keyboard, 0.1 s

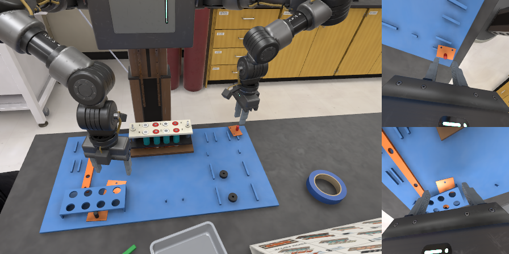R -198 582 425, 0 100 0, 100 0 -7, 78. L 207 578 669, 0 100 0, -29 0 96, 31. Base. Camera 662, 3 69 73, 100 -5 0

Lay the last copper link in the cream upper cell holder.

R> f4 s1
